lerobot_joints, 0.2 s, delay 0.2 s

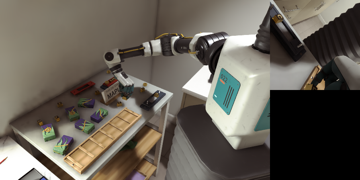R joints -9 70 83 100 -104 -150, 237 -524 939, 15 17 -97, -76 65 0, 7, tips 15 32 123, 16 63 125, 6 45 62, -10 43 56, -22 42 51. Torso joints 462. Base. Camera 451 405 1654, -23 -78 -58, -97 25 4
{"j1.pos": -8.9, "j2.pos": 69.6, "j3.pos": 83.0, "j4.pos": 100.4, "j5.pos": -103.9, "j6.pos": -150.1, "grip.pos": 7, "thumb_x.pos": 14.9, "thumb_y.pos": 32.1, "thumb_z.pos": 123.5, "index_x.pos": 16.4, "index_y.pos": 62.7, "index_z.pos": 124.9, "middle_x.pos": 6.0, "middle_y.pos": 44.9, "middle_z.pos": 62.4, "ring_x.pos": -10.2, "ring_y.pos": 43.3, "ring_z.pos": 55.7, "little_x.pos": -22.0, "little_y.pos": 42.0, "little_z.pos": 50.5, "t1.pos": 462.0, "forward.pos": 0.0, "left.pos": 0.0, "turn_left.pos": 0.0}

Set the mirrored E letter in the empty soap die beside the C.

{"j1.pos": -7.5, "j2.pos": 68.5, "j3.pos": 82.1, "j4.pos": 99.0, "j5.pos": -105.3, "j6.pos": -150.1, "grip.pos": 0, "thumb_x.pos": 16.2, "thumb_y.pos": 45.9, "thumb_z.pos": 119.0, "index_x.pos": 17.8, "index_y.pos": 48.4, "index_z.pos": 120.1, "middle_x.pos": 6.0, "middle_y.pos": 44.9, "middle_z.pos": 62.3, "ring_x.pos": -10.3, "ring_y.pos": 43.5, "ring_z.pos": 55.6, "little_x.pos": -21.2, "little_y.pos": 41.1, "little_z.pos": 51.2, "t1.pos": 462.0, "forward.pos": -56.9, "left.pos": 20.7, "turn_left.pos": -9.3}
